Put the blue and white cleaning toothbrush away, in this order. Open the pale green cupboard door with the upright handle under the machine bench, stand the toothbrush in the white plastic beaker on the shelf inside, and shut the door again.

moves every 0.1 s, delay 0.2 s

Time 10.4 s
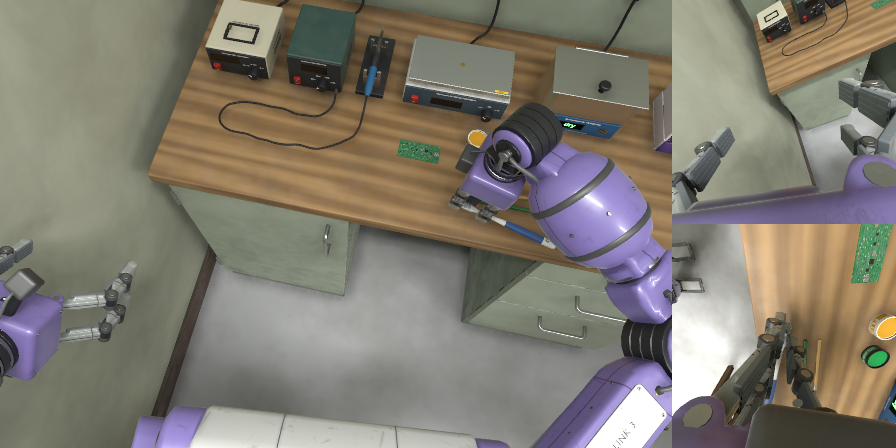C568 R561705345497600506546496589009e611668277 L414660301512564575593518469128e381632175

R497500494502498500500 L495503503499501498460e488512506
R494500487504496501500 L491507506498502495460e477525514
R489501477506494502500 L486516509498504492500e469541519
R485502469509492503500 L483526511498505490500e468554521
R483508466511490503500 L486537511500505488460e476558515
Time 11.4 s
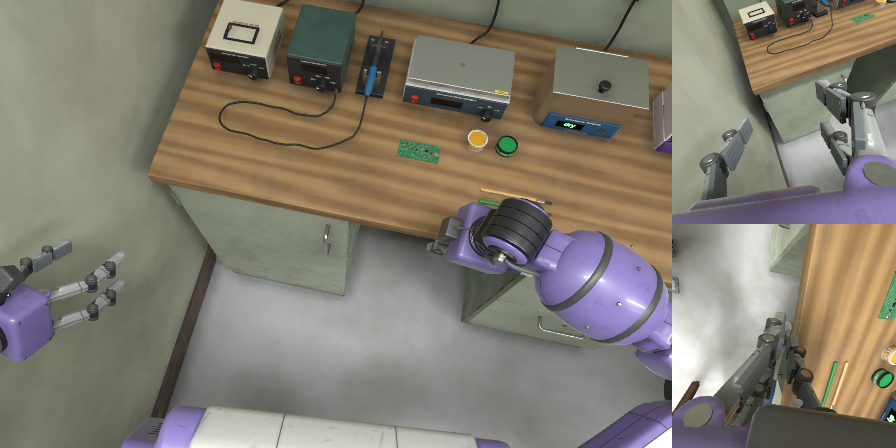C568 R549714324486594530526475593009e625672255 L406680308536558573591496458088e366665184

R503489507496502498500
L500500499
R500499501
hold
R500500499 L500499499
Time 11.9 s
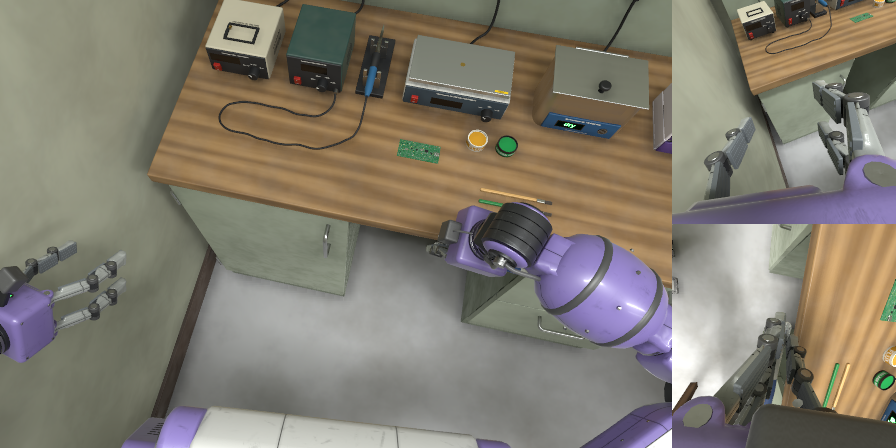C568 R551711326488596527528477593009e623671260 L406681308536559572591496458066e366665184

R499505498501500500500 L498497495500499500500
R497511496502499501500 L496494488499497500500
R495519493502497502500 L493489477497495500500
R493527490503496503500 L490484467496493501500
R491534490505496503500e508510485 L487483459495492500500
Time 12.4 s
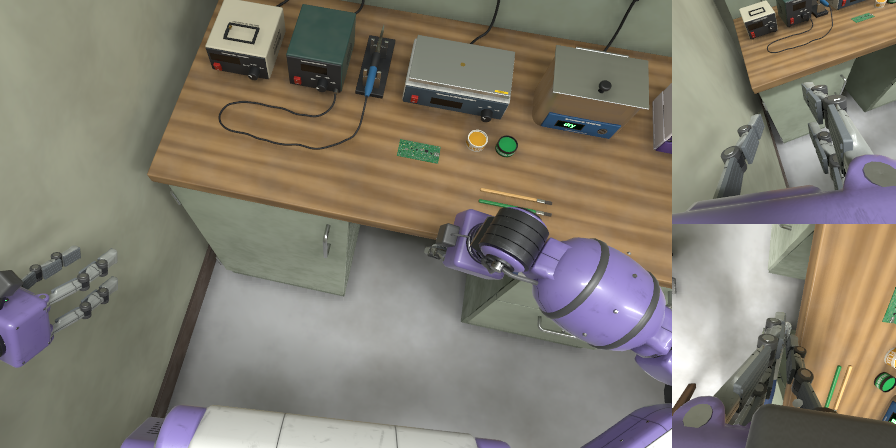C568 R550714325487595529527476593009e624673257 L405679304534560573592495461058e369665178

R490538492506496504500 L486485454495491498500
R489540497505496504500 L484491453495490496500
R490541502505497504500 L483499453496490495500
R491542507505498504500 L484510454498490492500
R491541509506498504500e498524497 L485519455499490489500
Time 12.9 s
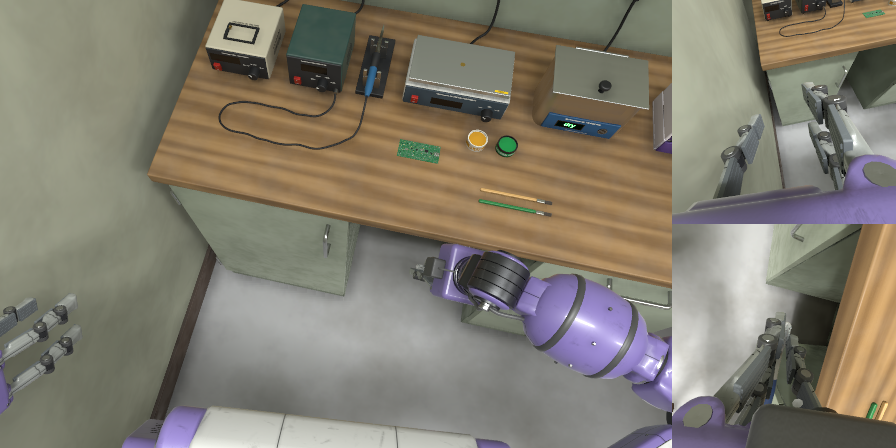C568 R544734321479591535522469593009e627682252 L397672281523565572597490478058e386669158

R490540512505499505500e496524499 L488528459500491487500
R490540515504500505500e494528501 L492535464501491486500
R490540517504501505500e492530503 L497542471502492485500
R490539518504502505500e490532503 L500546477502494485500
R489537519503503505500e485542500 L504549487502495485500
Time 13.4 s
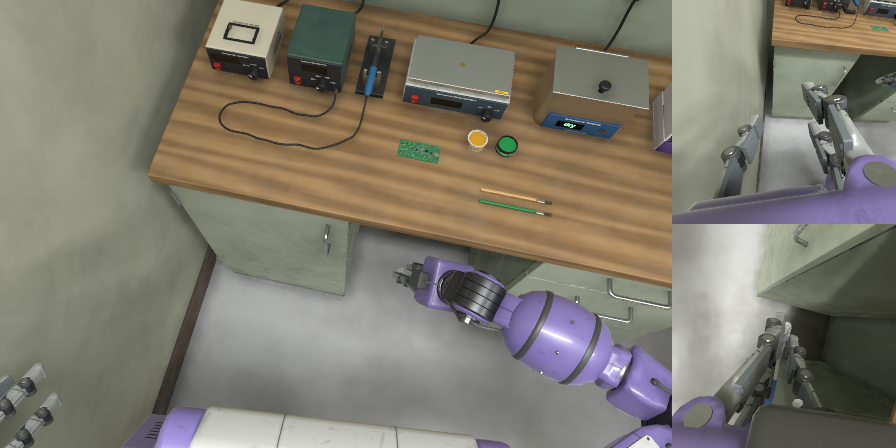C568 R539757328471586542523463590009e624697252 L390686259524559577595468496058e411694145

R488536520502503505500e480551496 L508550496503496486500
R488537522501504505500e476552495 L511549506502498487500
R488536523501505505500e474547497 L513547514501499488500
R488533522500505505500e477536500 L515544521501501490500
R490529519500504505500e480525503 L517540527501502492500
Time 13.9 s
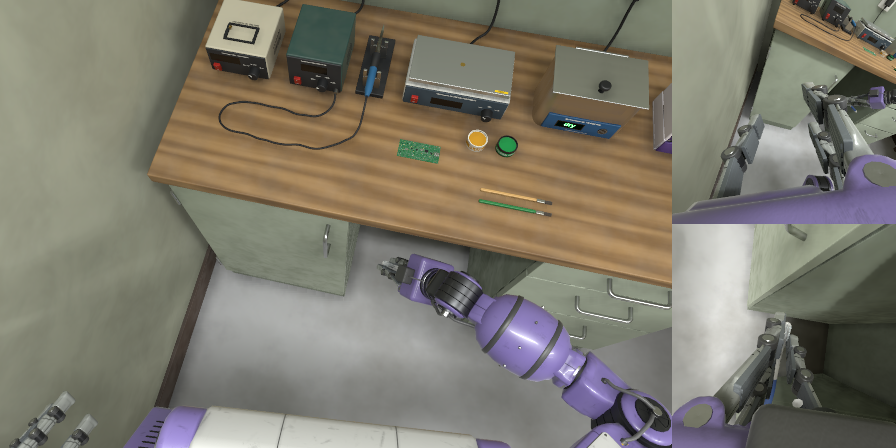C568 R533778339465581547531463587009e613722251 L394712256533546582582443499058e428717149

R493521515501503504500e486515503 L518536532500502494500
R495513510500503503500 L519533535499503495500
R497506505 L520528538499504497500
L521524540498505499500e483525526
L522520542498506500500e478524530
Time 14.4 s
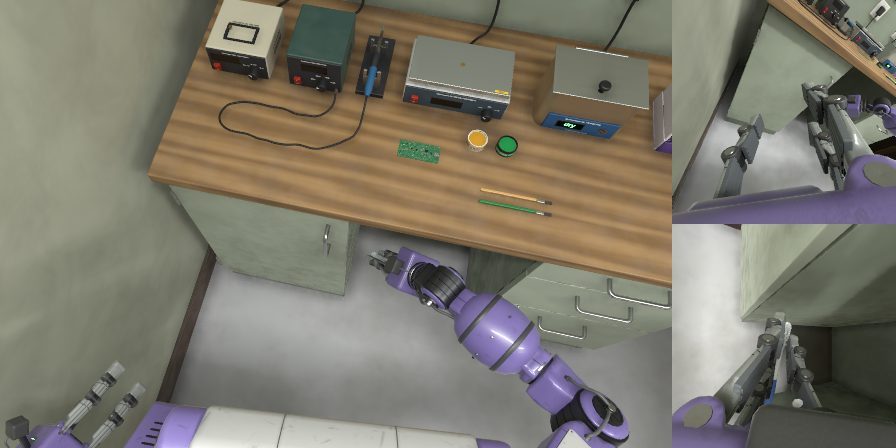C568 R528790346461578549539465585009e606730252 L405733273543540581573432495058e427733160

L522516544497506501500e474521533
L523512545497506503500e472519536
L525510545497506505500e472518540
R500501500 L527508544498506506500e474518543
L529507542498506507500e477517546
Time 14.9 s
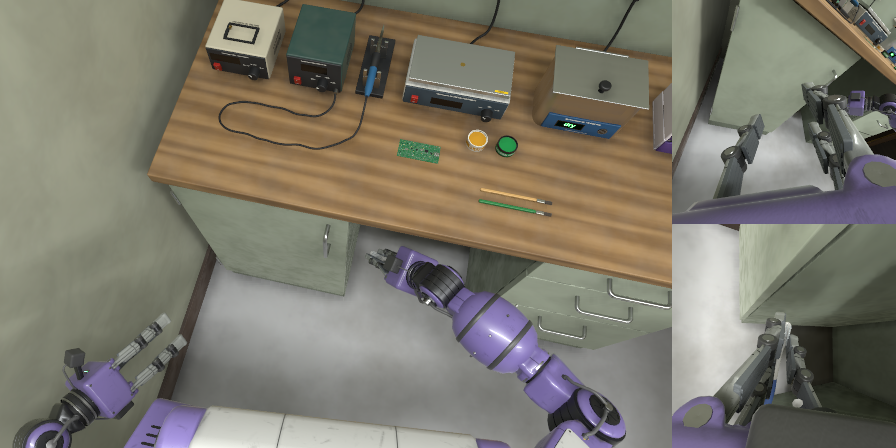C568 R528790347462578550539465585009e606730252 L418743297551544574574433489058e414746180

L531507541499506508500e483516547
L533506539501506509500e490515546
L536507535503506510500e499515542
L539508532505505511500
L542509528507505511500
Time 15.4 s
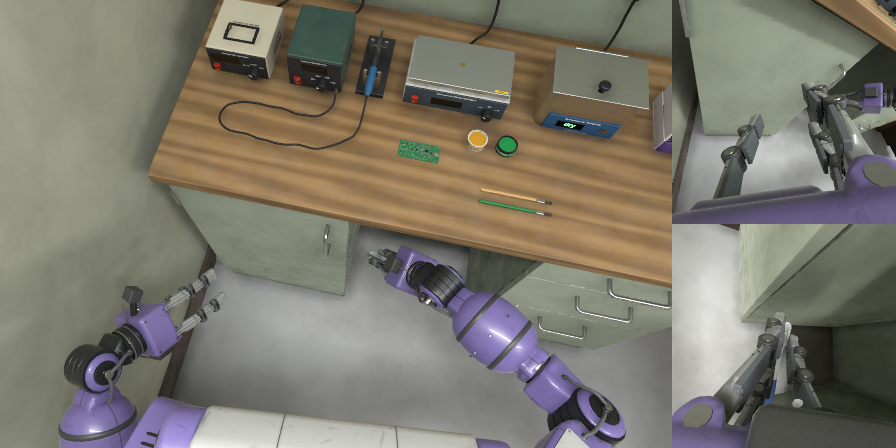C568 R528790347462578549539465585009e606730253 L436747319553552567581444480058e407755205

L543510523509506511500
L542510517512507510500
L540511512514507509500
L538512507515507508500
L535512503515508507500
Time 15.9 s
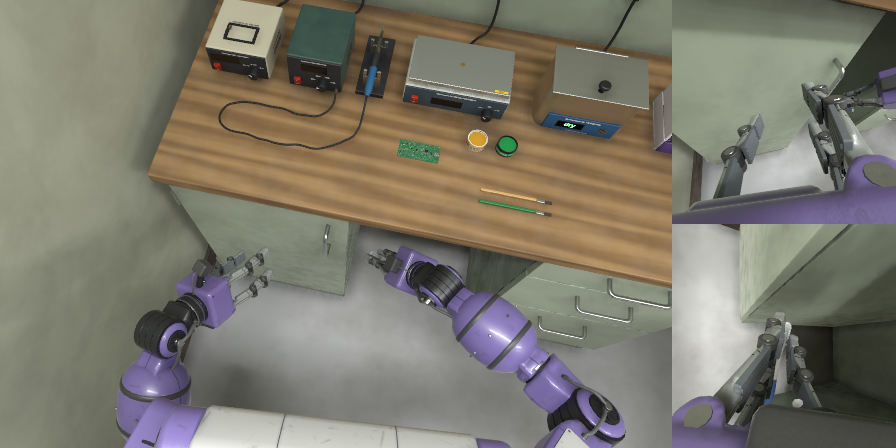C568 R528790347462578549539465585009e606730253 L459752332551550570586466462058e417761215

L532512499515508506500
L529513497515508504500
L526512496515508503500
L522510496513508503500
L515508496509506502500
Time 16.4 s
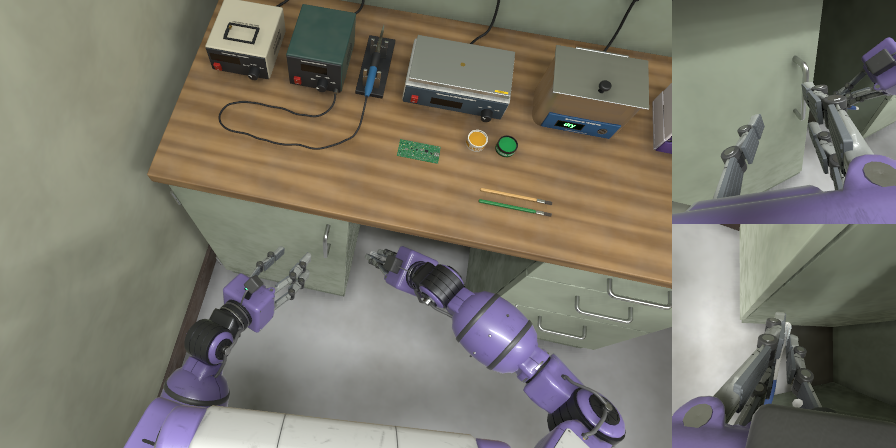C568 R528790347462578549539465585009e606730253 L478759333556535575582489443058e421761208

L509506497506504501500
L504503498503502501500
hold
hold
L503501503500500500478
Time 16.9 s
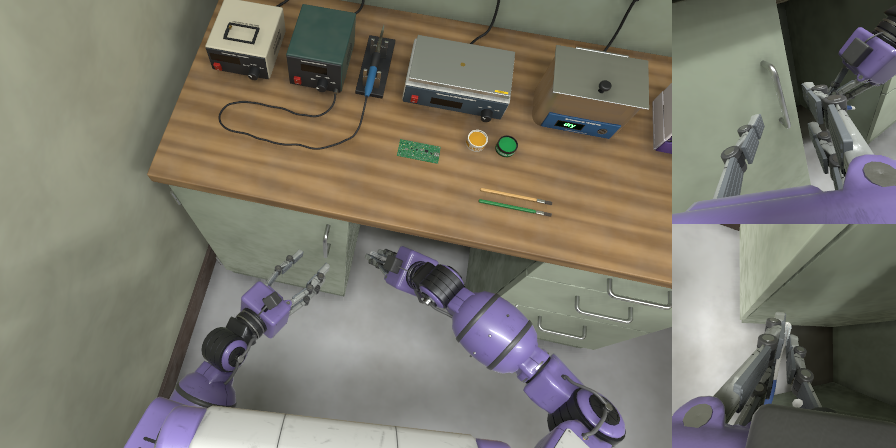C568 R528790347462578549539465585009e606730253 L484762332561526575577500437058e417760208

L507502507
L511504512500499499500
L513505516
L514505517500499500500
L513505516
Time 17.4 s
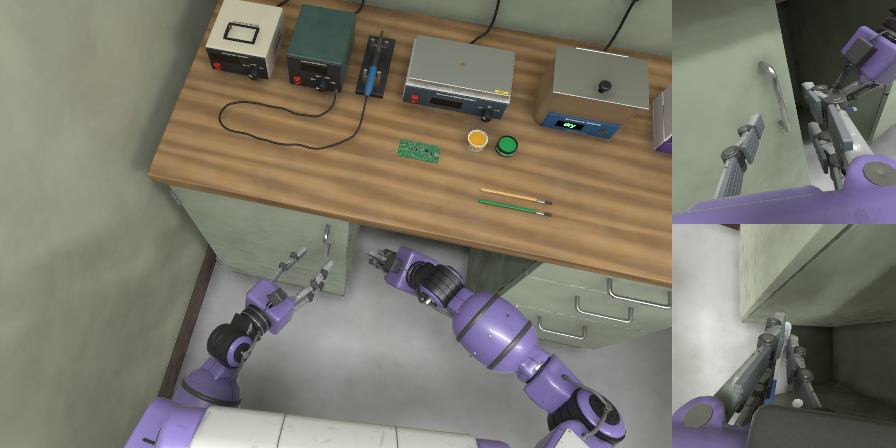C568 R528790347462578549539465585009e606730253 L488763336561526575578500437049e422762212

L510505513
L508504511
L506502508
L504502505
L502501502
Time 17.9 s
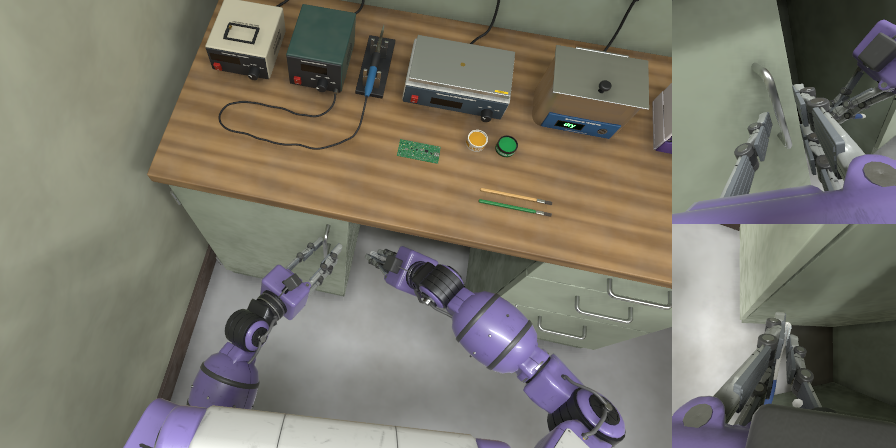C568 R528790347462578549539465585009e606730253 L494765343561526575578500437036e428765219

hold
L500500500500500500464
hold
hold
hold
hold
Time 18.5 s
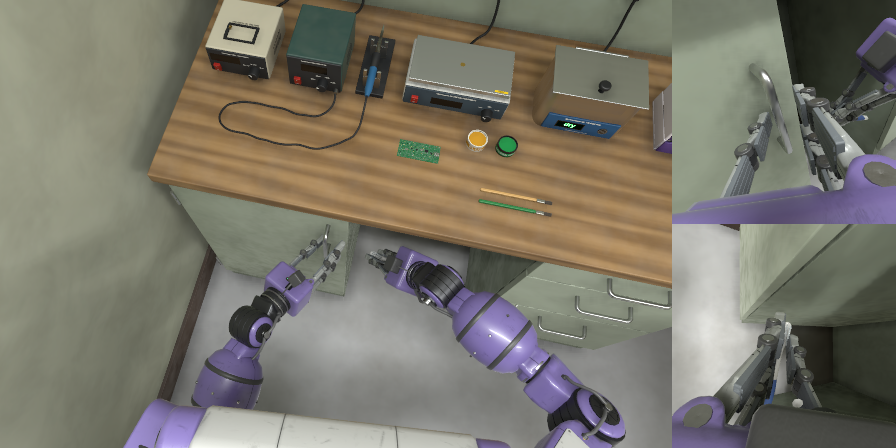C568 R528790347462578549539465585009e606730252 L495766344560526575578500437033e429765219

hold
hold
hold
hold
hold
L502500496
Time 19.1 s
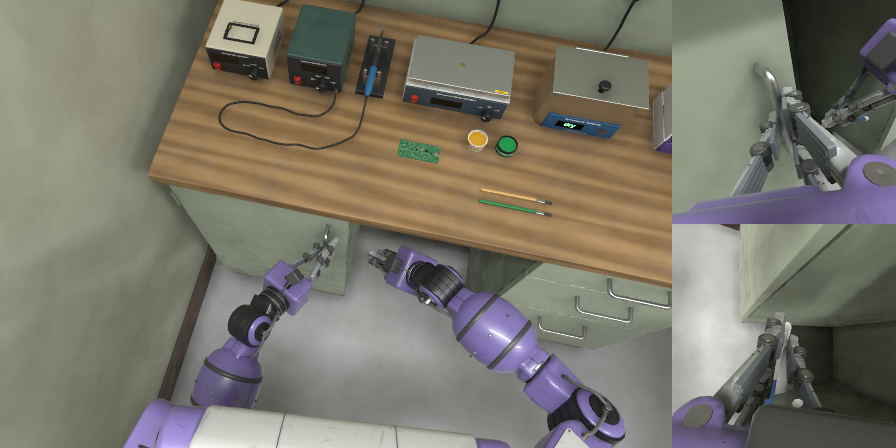C568 R528790347462578549539465585009e606730252 L494766345560526575578499438009e429765220

L501500494
L500500490501500502500
L497500483
L493500475
L490500471502499501500
L486500467502497502500
L482500462502497502500
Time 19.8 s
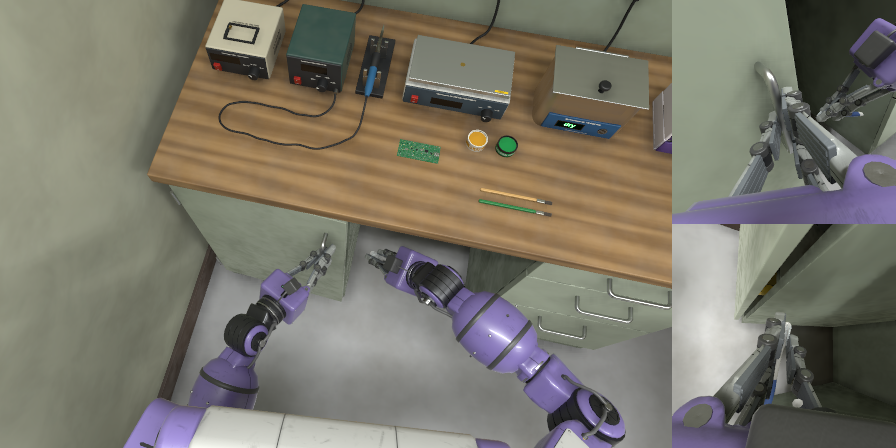C568 R528790347462578549539465585009e606730252 L491766337560526576579499438009e426763210

L477500460502497501500
L474500460502496501500
R500500499501500501500 L471500461502494502500
R501499498501499503500 L469500463501492502500
R502499496501498507500 L467500465501491502500
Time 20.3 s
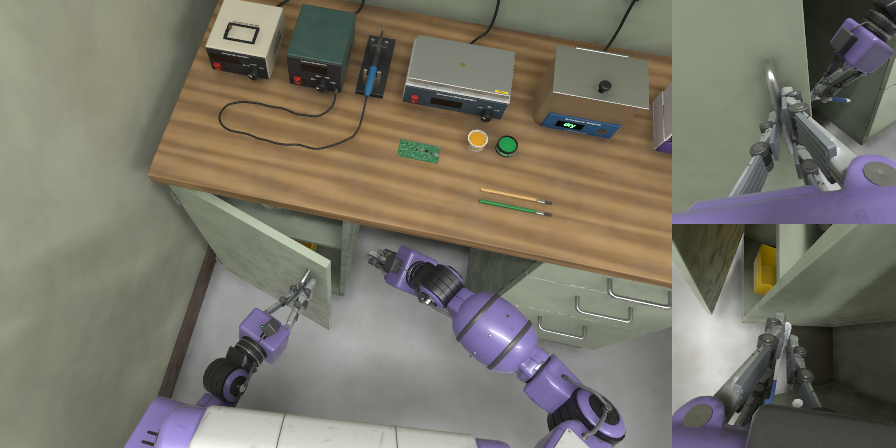C568 R528790347461578550540465585009e606730252 L479766316554526580583499444009e418750184

R503499494502497511500 L465500466501491502500
R502498492503497514500 L462500468500491502500
R502496490503497516500 L460500471500491502500
R502495490503498517500 L458500474500491502500
R501494490502499518500 L456500476500492501500
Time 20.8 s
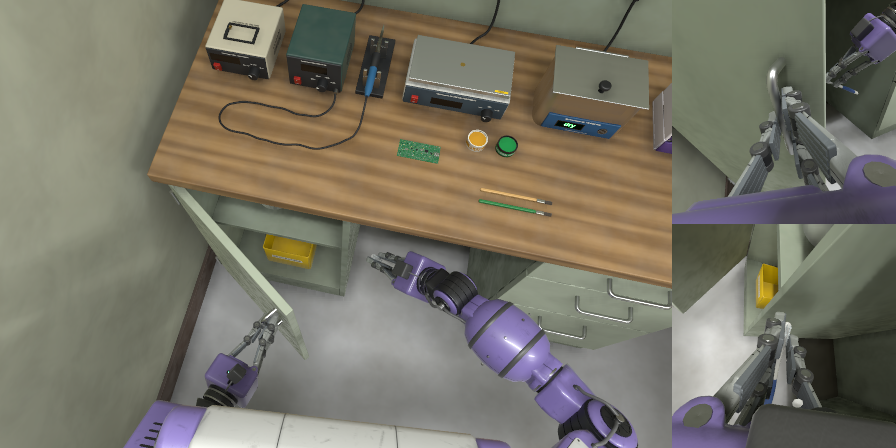C568 R529789343446567550542470586009e612728245 L459766299541525588591499458009e406728166

R499492491501500518500 L455500479501493501500
R498491493500501518500 L454500482500495501500
R496491493499501518500 L454500486500495501500
R495490494498502518500 L454500489500495501500
R493489496497504518500 L458500492500496501500
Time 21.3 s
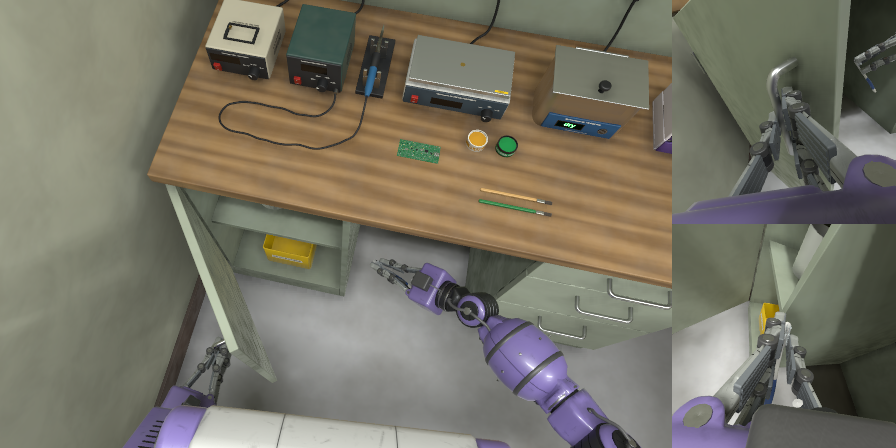C568 R529785339427544552550483585009e611735234 L435766287530525592595500469009e385703166

R491488498497506517500 L464500495500496501500
R488487499496507516500 L472500497
R486487500495509515500 L481500498500498501500
R483487501495511513500 L489500499
R481485502494512512500
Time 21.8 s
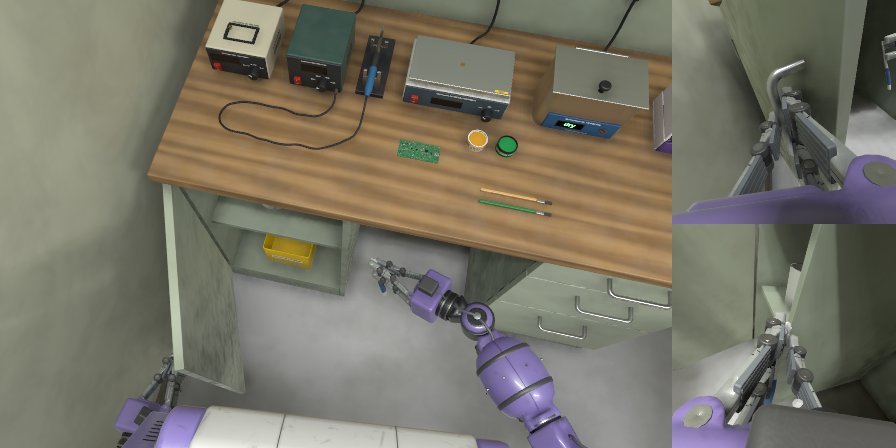C568 R524778337421523558560506580009e603745225 L416766284525526593597500474009e375690172

R478485502494513509500
R475485502494514507500
R472483501494515506500
R470483502494516503500
R469485505493515500500
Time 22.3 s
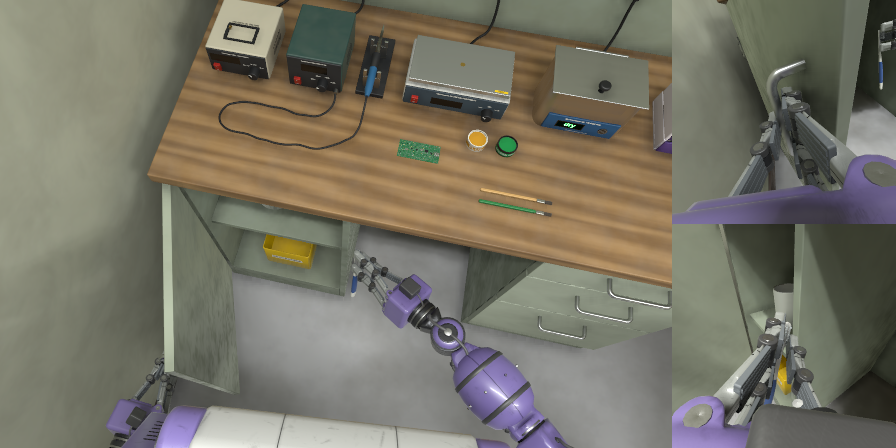C568 R512770339435515574575526561009e606739233 L414766284524526594597500475009e375690172

R467485507493513499500
R464484509493512498500
R463483510494511496500
R466483510495509495500
R471484509496507494500
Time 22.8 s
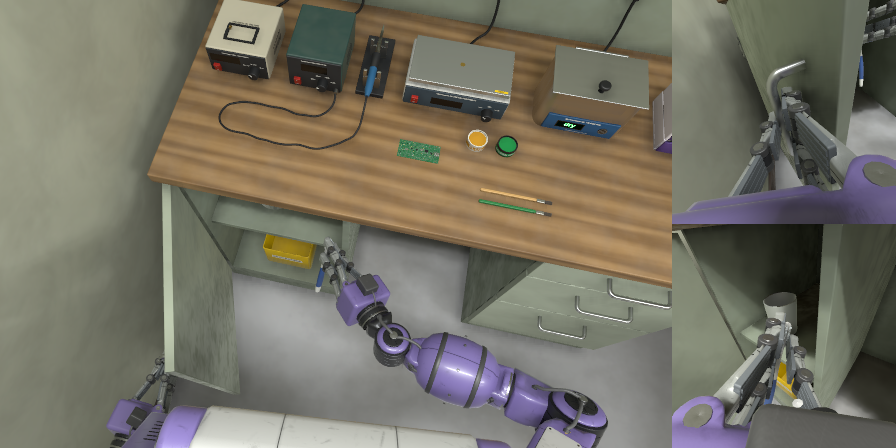C568 R493761342456525586588532536009e595736259 L414766284524526594597500475009e375690172

R477487507497505495500
R484491505498504497500
R492495503
R497497501500501499500
hold
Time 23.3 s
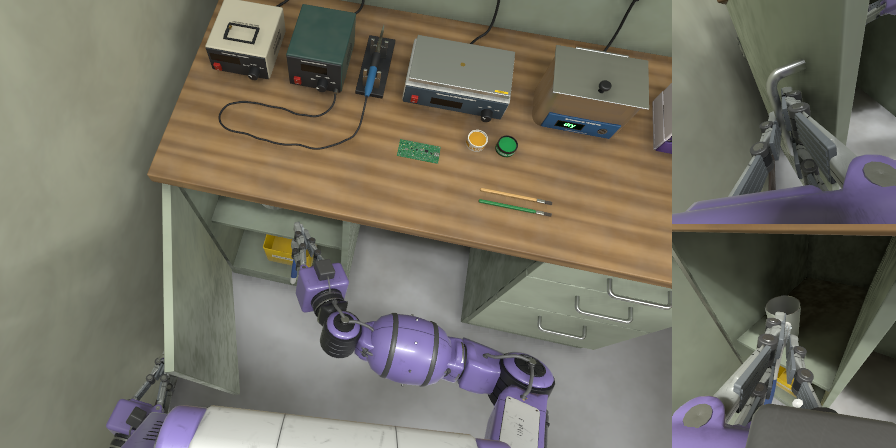C568 R480754346468533589593526524009e581737270 L414766284524526594597500475009e375690172

R500500500
hold
R501500502500501502500
R501499505500502504500
R500499511501504508500e496505497
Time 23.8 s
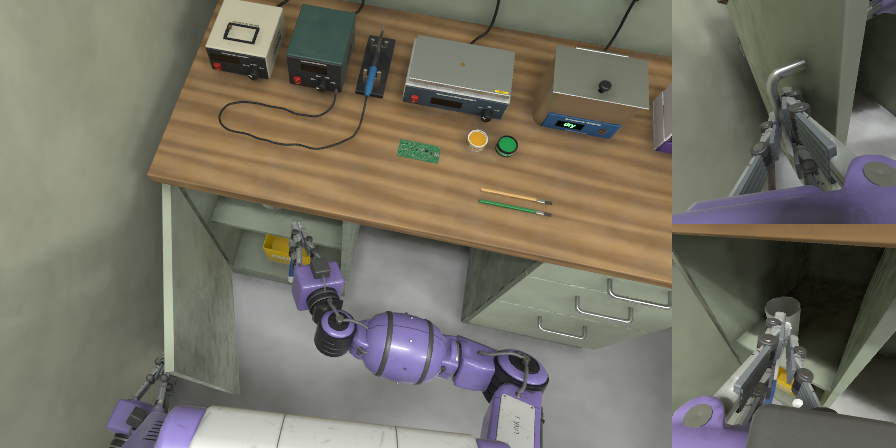C568 R480754347469533589594526523009e580737270 L414766284524526594597500475009e375690172

R500498517502506512500
R501497520502508514500
R502497521502509516500
R501496521502509517500e482515492
R501496521502509516500e480513494
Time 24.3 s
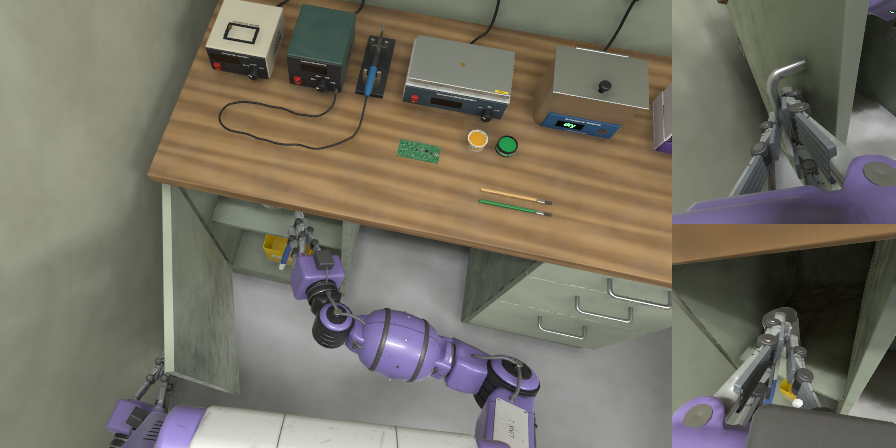C568 R480753355473525593589544514009e575743266 L414766284524526594597500475009e375690172

R501496521502510516500e477512494
R502497521502510516500e475512494
R502497522502511516500e473510496
R502497523502511515500e471508499
R503498525502511514500e470505502
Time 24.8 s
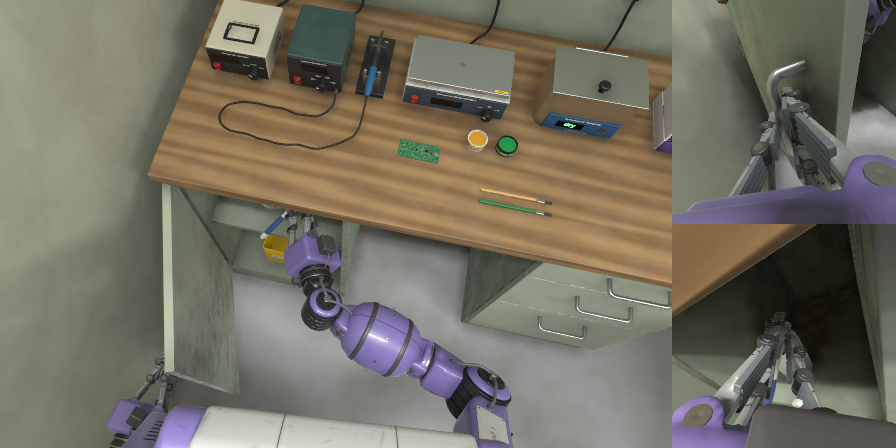C568 R482751367484515598572569501009e562750264 L414766284524526594597500475009e375690172

R504500528502511512500e469500506
R505501532502511509500e470495511
R506502535502510505500e472490516
R504505535501508500500e474486519
R499507532499505494500e476482521
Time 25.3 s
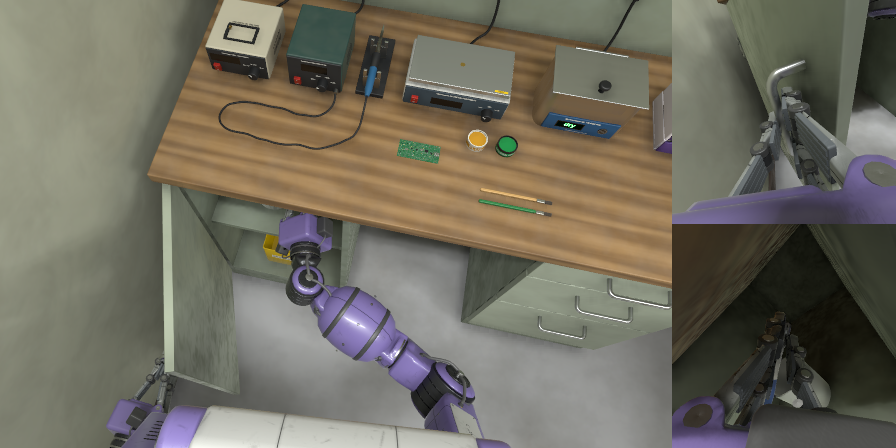C568 R484751383503508600555583492009e545749268 L414766284524526594597500475009e375690172

R493509527497502489500
R487511521496499485500
R483512516495497482500
R482511512495496481500
R481510509495496482500
